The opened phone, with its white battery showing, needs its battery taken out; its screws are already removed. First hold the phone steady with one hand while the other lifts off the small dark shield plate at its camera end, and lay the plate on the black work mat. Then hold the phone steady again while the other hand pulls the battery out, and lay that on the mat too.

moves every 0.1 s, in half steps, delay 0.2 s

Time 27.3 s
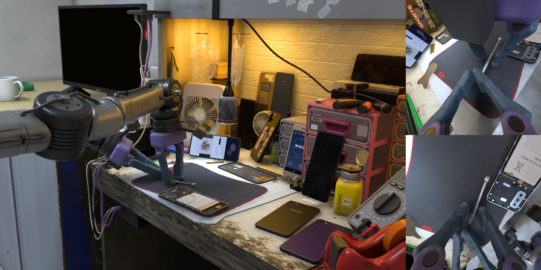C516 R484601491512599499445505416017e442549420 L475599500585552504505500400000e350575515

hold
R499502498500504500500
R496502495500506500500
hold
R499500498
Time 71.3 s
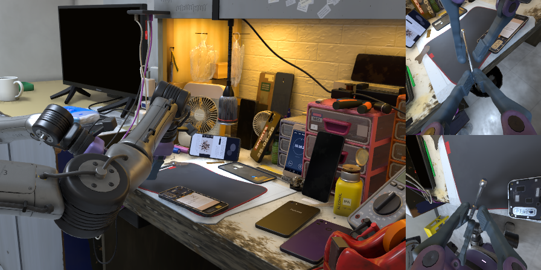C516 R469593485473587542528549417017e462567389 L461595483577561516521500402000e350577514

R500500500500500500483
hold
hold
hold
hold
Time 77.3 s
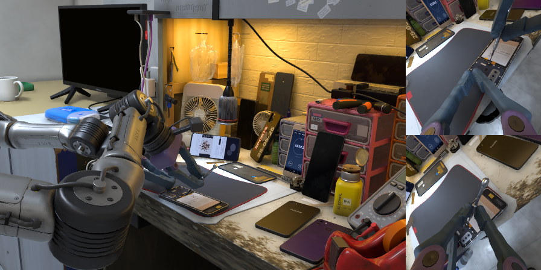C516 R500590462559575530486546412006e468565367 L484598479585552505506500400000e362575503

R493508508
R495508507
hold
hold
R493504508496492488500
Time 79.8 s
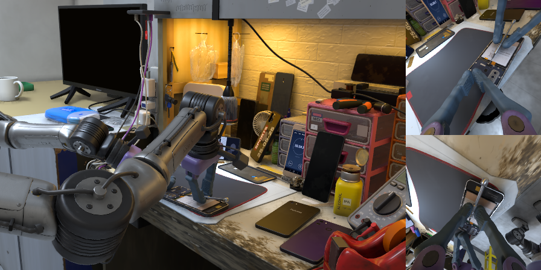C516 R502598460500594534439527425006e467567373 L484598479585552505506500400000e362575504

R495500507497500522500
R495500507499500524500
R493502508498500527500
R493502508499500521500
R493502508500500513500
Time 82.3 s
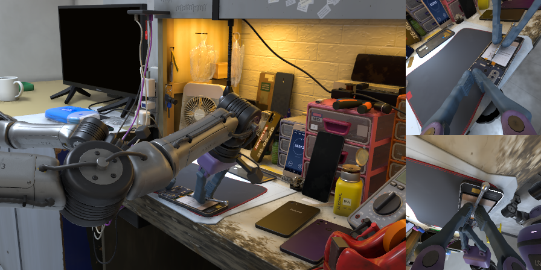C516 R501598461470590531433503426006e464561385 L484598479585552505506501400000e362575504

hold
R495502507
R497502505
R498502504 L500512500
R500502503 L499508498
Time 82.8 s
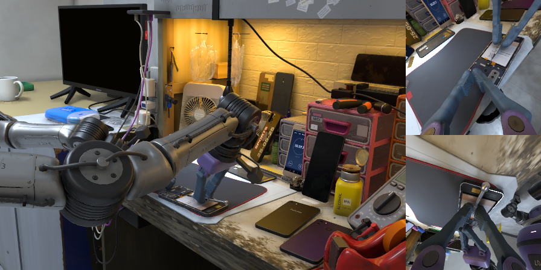C516 R501598461470590531433503426006e464561385 L484598479585552505506500400000e362575504

R500500503
R498496504
R498494504
R498492504
R497492502 L500508500
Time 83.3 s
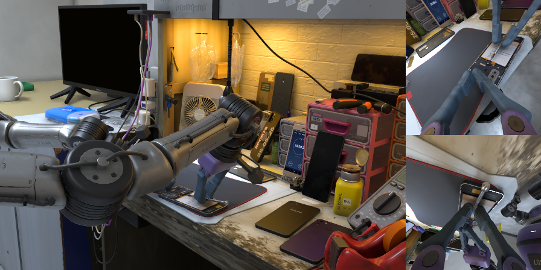C516 R502598461470590531433503426006e464561386 L484598479585552505506500400000e362575504

R495490504
R497490505
R497490505
R497492502
R497492502
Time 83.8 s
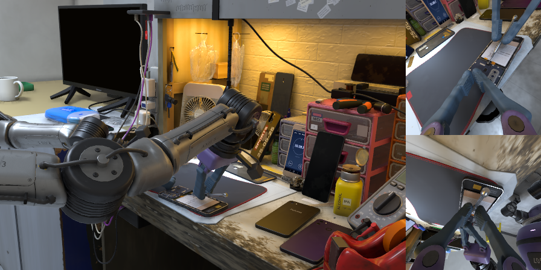C516 R501596461470590531433503426006e464560386 L484598479585552505506500400000e362575504

hold
R500498503
hold
hold
hold
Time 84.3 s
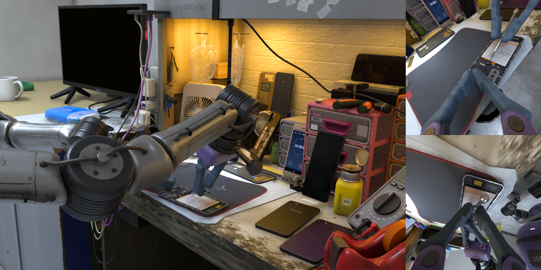C516 R501594461470590531433503425006e465559386 L484598479585552505506500400000e362575504

L500504500
R498500501 L500500500
L500498503
L497498505
L497500505
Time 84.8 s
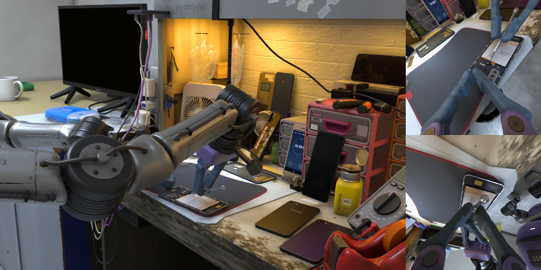C516 R501594461470590531433503425006e465559386 L484597479585553505506500400000e362575504

L500504503
R503506500495500494500 L500506500
R503512500490500487500 L500508500
R502512499489502486500
R503512498487502487500e502494499
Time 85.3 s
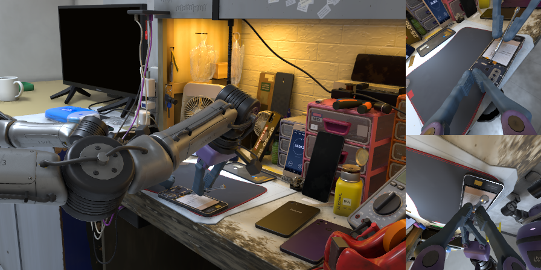C516 R501594462471591530433503425006e464559386 L484598480585553505506500400000e362575504

R505514496487500487500
R503512498487500487500
R503512498487500487500
R503508500491500489500
R502506499495500494500
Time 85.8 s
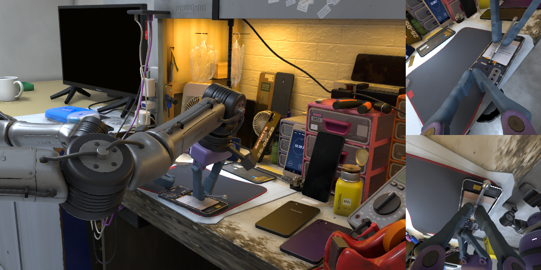C516 R501597461482596520433504426006e464559386 L484598480585552505506500400000e362575504

R502504499
hold
hold
R500502503
R497502505
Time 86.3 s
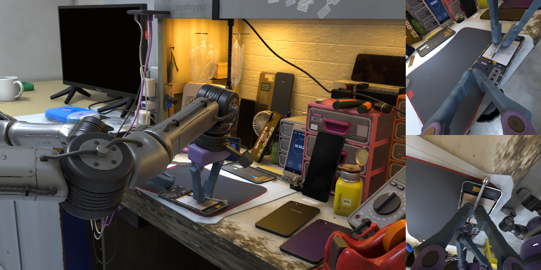C516 R502598461488598515434504425006e464559387 L484598480585552505506500400000e362575504

R495502507
R497502505501498502500
hold
hold
hold
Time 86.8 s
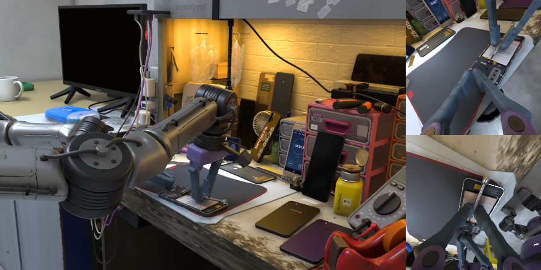C516 R501599462488598515434504425006e464559388 L484598480585552505506500400000e362575504

R495502504501500504500
R491502505502502509500
R489502506503502510500
R489502506503500510500
R494500505503500508500
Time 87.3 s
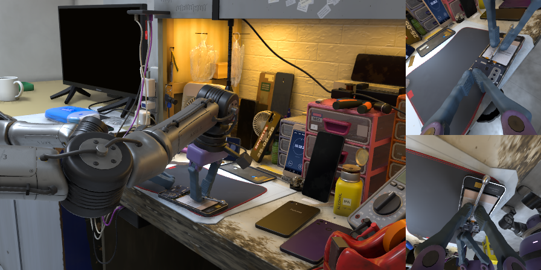C516 R500599463485598516434502425006e464559389 L484598480585552505506500400000e362575504

hold
R500500500500500500500
hold
hold
R500500500500500500540
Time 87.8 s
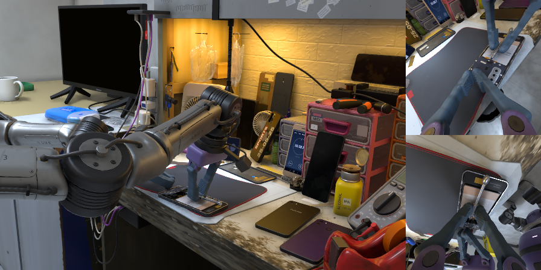C516 R498599464480596518433500425006e463559389 L484598480585552505506500400000e362575504

R500500500500500500540
R500500500500500500540
R500500500500500500540
R501500502500500500540
R501500502500500500535
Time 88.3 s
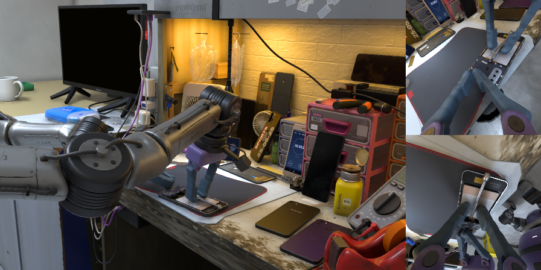C516 R498599463480596518433500425028e463559389 L484598480585552505506500400000e362575504

hold
hold
R502502499
hold
hold
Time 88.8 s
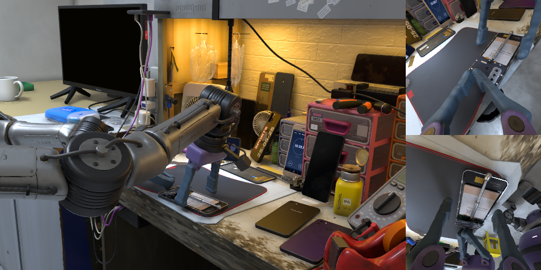C516 R498598464480596518433500425081e463559389 L484598480585552505506500400000e362575504

hold
R491498507
R484496515497500500500
R479500519491500492500
R478502517485500481500
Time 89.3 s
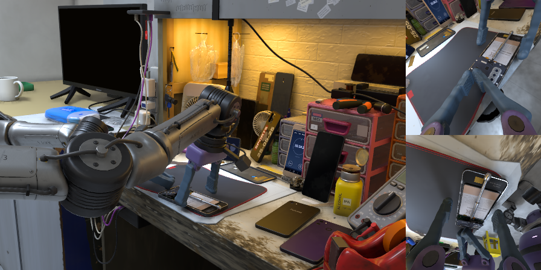C516 R498598464480596518433500425081e463559389 L484598480585552505506500400000e362575504

R475504517480500478500
R477504516480500478500
R484506512485500484500
R491506507491500489500
R495504504
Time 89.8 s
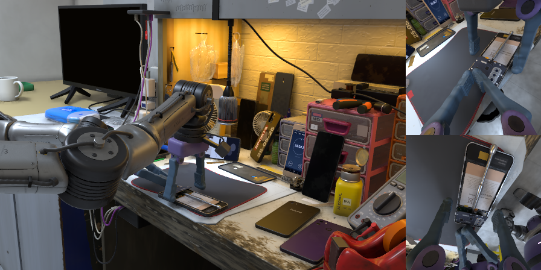C516 R491599469495600504433500425081e461558395 L484598480585552505506500400000e362575504

hold
hold
R502502499498500501478
hold
hold
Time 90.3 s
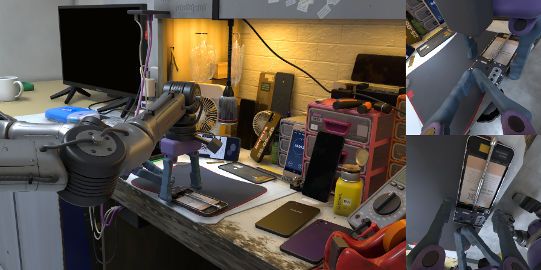C516 R490599470500600500433501425081e460558396 L484598480585552505506500400000e362575504

hold
hold
hold
hold
hold
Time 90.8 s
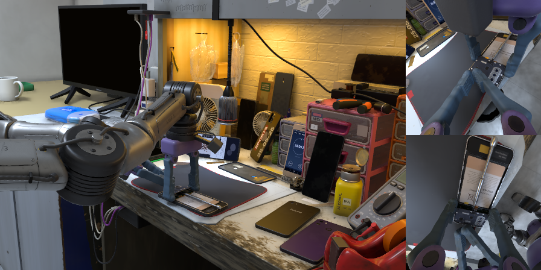C516 R490599470500600500433500425064e460558397 L484598480585552505506500400000e362575504

hold
hold
R498502501
hold
hold
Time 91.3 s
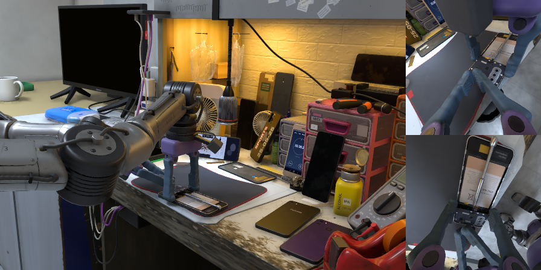C516 R490599470500600500433500425064e460558397 L484598480585552505506500400000e362575504

R500504500
hold
R500502500
R503496498
R506490495
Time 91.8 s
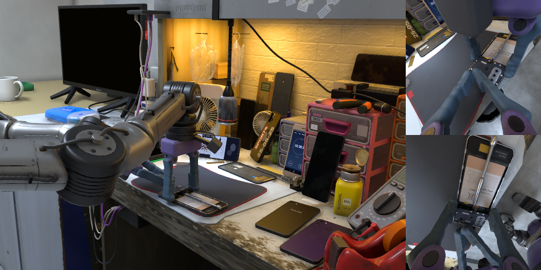C516 R490599470500600500433500425064e460558397 L484598480585552505506500400000e362575504

R513478490
R519472485500502500500
R520476487501512502500
R521484494503524500500
R518492501502532499500
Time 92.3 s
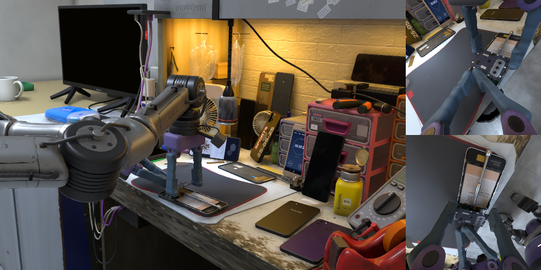C516 R492596468500600500433500426064e461556396 L484598480585552505506500400000e362575504

R515498503502536499500
R514502504502536499500
R512504506503536500500
R513502507503536500500
R515502506503536500500
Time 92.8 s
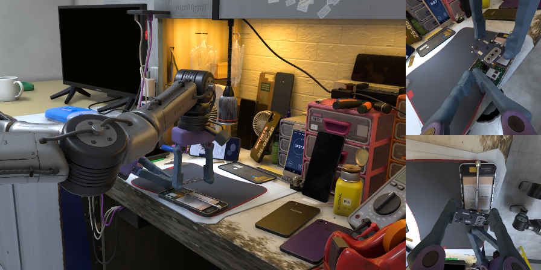C516 R497593467500600501414501449064e460554397 L484598480585552505506500400000e362575504

R514502504502536499500
R512502506502536499500
R512502506503536500500
R514502504503536500500
R514502504503536500500
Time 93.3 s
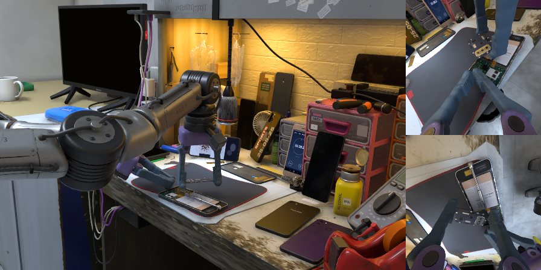C516 R500593468501600503403502478064e459553400 L484598480585552505506500400000e362575504

R513502507502536499500
R515502506502538499500
R514502504503536500500
R514504504503536500500
R513502507502536499500
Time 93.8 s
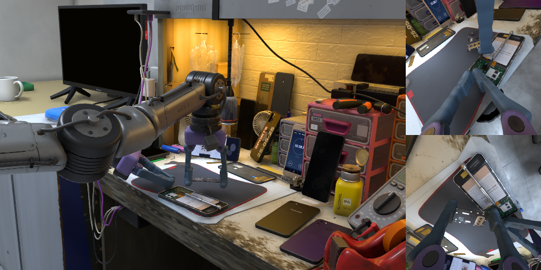C516 R504594470503600505401502517064e457551403 L484598480585552505506500400000e362575504

R512502506502536499500
R514502504503536500500
R514504504503536500500
R512506506502534499500
R511520504502526499500
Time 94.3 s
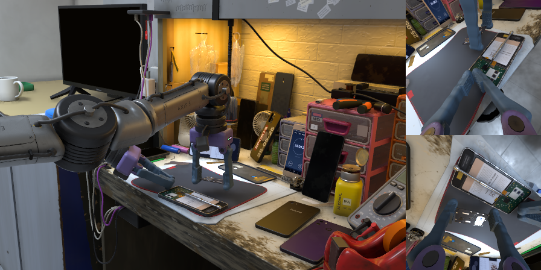C516 R507594471504600506412501547064e454548407 L484598480585552505506500400000e362575504

R508534504502516499500e474490526
R504532502e484498518
R501518502e498508501
R502510499500500500500e506510495
Re503504498
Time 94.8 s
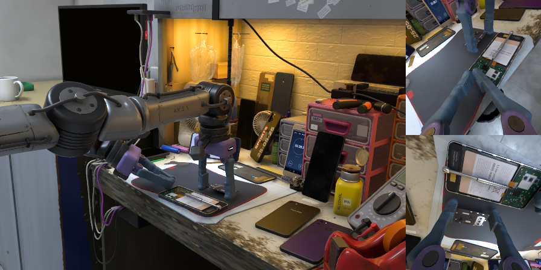C516 R510600472506600506425500567064e449545413 L484598480585552505506500400000e362575504

hold
hold
R500500500500500500510
R500500500500500500508
R500502500
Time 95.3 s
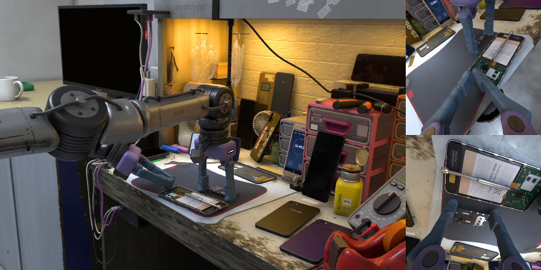C516 R510601472506600506425500567064e449546412 L484598480585552505506500400000e362575504

hold
hold
hold
hold
hold
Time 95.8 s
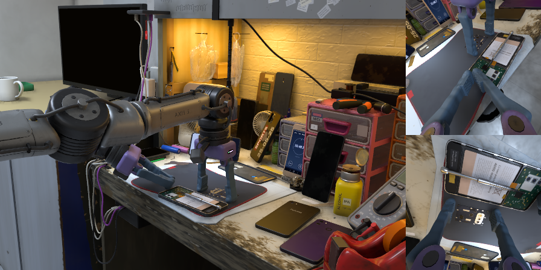C516 R510601472506600506425500567072e450547412 L484598480585552505506500400000e362575504

hold
hold
R500500500
Re497492505
R500500500
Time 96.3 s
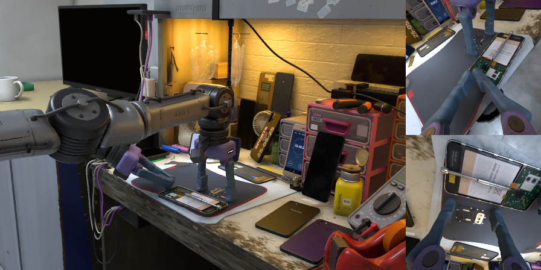C516 R510601472506600506425500567072e450547412 L484598480585552505506500400000e362575504

Re493490508
hold
R501498502
R501480502
R500462500500496500500
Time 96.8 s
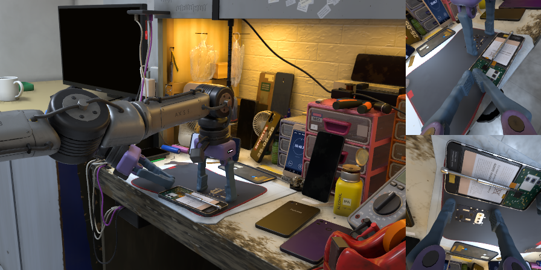C516 R510601472506600506425500567072e450547411 L484598480585552505506500400000e362575504

R498464497501484502500
R495478494503472500500
R493494491503466500500e538526452
R491500492504464502500e526520459 L500506500
R489500493504462502500 L500496500
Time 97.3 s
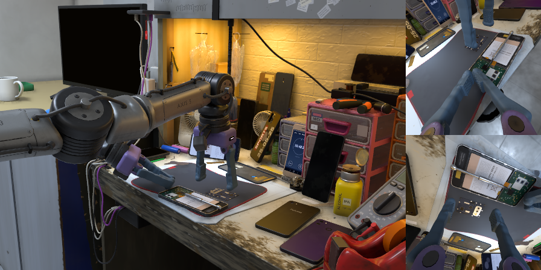C516 R509593472505600508418500557072e454547407 L484598480585552505506500400000e362575504

R491502492504462502500 L500486500
R491500492506462501500 L503480495500508503500
R491500492506464501500 L507484489500518503500
R491502492504464502500 L512492486501526504500
R491500492503464500500 L512500483502530506500
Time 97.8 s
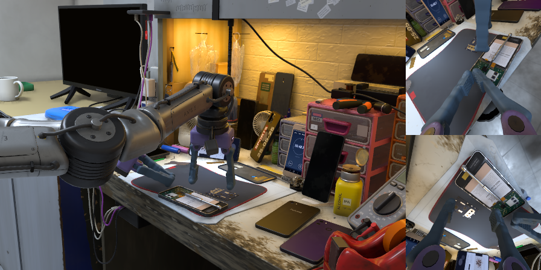C516 R506593470501599513403498525072e460552398 L484595479584554503503500400000e362573505

R491500492503464500500 L512500480502532506500
R491500492504462502500 L511502481501534507500
R491500492504462502500 L512502480499534506500
R491500492504464499500 L512500480501532504500
R491500492504464499500 L511500481502532506500
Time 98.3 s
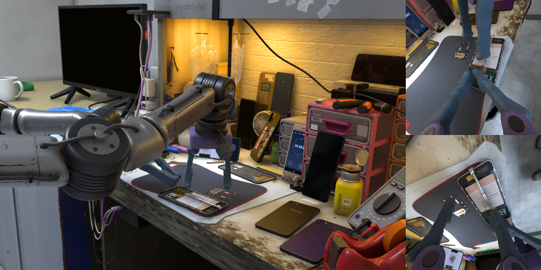C516 R504593467495599516401497489072e462555394 L487595475579558480475501403000e366567504

R491502492504464502500 L509500483502530506500
R489502493504464502500 L506502488501518502500
R490500490503464500500 L502502496500506500500
R490498490503462500500
R491500492504462502500 L500500500
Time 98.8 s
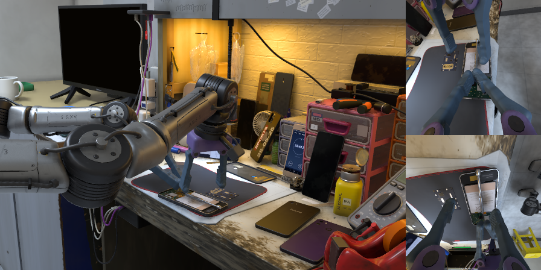C516 R501593465489598518411498455072e463556391 L490595470569561461451500413000e372565496

R493502491504464502500
R493500491504468499500
R493498495503480500500
R497500500500492500500
hold
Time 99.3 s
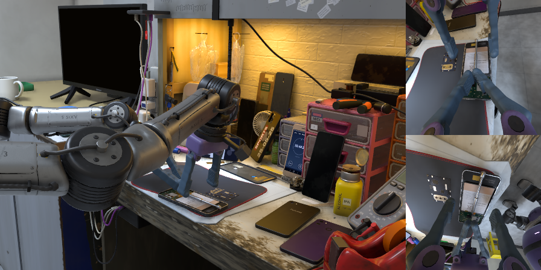C516 R499593462483597516431500427072e464557389 L490595470569561461451500413000e372565496

hold
R500508497500502500460e505498493 L501508502
R499516498500502500460 L501514502
R500518500500500500460 L502512499
R500516500500500500460 L502508499
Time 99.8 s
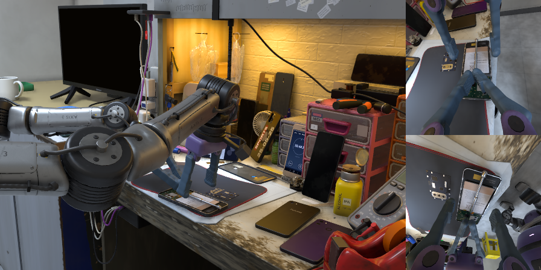C516 R498594462482597516434500425072e464557389 L490595470569562461451500413000e372565495

R500514500500500500472 L500508500
R500512500 L500508500
R500510500 L500508500
R500508500 L502508499
R500506500
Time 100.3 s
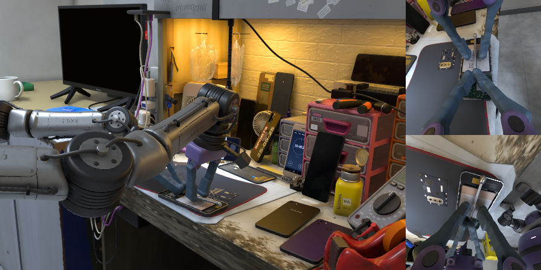C516 R498598462482597516433500425017e464559388 L490598470569561461451500413000e372566495

hold
hold
R500502500500500500491
R500502500500500500491
R500502500500500500491
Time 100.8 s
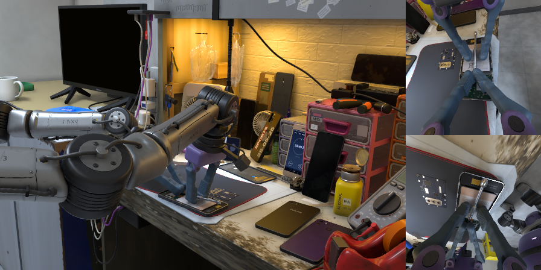C516 R498599462482597516434500425017e464559388 L490598470569561461451500413000e372566494

hold
R503500500501500502491
hold
R500500500500500500500
hold
